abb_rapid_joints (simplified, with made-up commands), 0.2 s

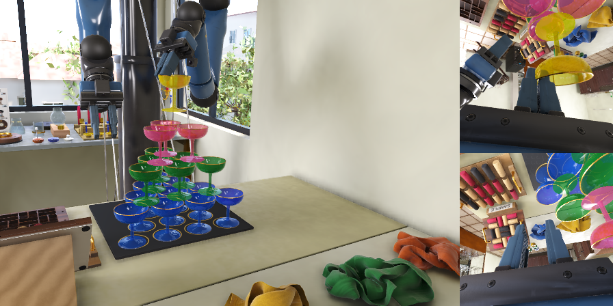R joints 15 -13 137 3 -92 -5, 432 -297 903, 54 -9 -84, 16 99 0, 28. L joints -42 17 127 8 -99 -23, 438 -153 1038, 42 -57 -71, 89 41 19, 7. Torso joints 638. Base. Camera 1281 -541 1070, -79 56 -24, 57 82 4
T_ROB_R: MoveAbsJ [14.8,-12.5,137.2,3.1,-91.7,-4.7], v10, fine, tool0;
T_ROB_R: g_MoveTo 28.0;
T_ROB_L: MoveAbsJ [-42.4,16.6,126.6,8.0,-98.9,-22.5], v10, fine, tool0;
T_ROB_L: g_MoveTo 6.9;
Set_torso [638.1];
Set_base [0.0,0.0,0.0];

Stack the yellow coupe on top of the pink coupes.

T_ROB_R: MoveAbsJ [14.7,-12.6,137.3,3.0,-91.7,-4.7], v10, fine, tool0;
T_ROB_L: MoveAbsJ [-42.3,16.6,126.3,8.7,-98.4,-22.9], v20, fine, tool0;
T_ROB_L: g_MoveTo 0.0;
Set_base [-0.1,-0.1,0.0];
